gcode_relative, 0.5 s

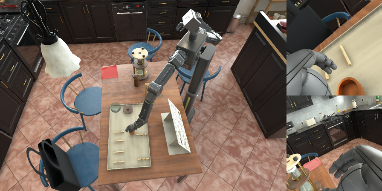R 300 -340 449, 8 86 -50, 100 -9 0, 27, tips 13 20 105, 18 59 106, 3 59 106, -11 60 102, -23 61 92. L 173 742 88, 2 -2 -100, -71 -70 0, 67, tips 12 1 105, 20 -79 106, 5 -79 105, -8 -34 56, -18 -33 50. Base. Camera -268 1220 1516, 32 -49 -81, -84 -55 0

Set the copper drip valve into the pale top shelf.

T1 G91 G1 X-0.2 Y-0.3 Z-0.1
T2 G91 G1 X-1.0 Y0.6 Z-4.1 A0.2 B0.3 C0.2 S67.0
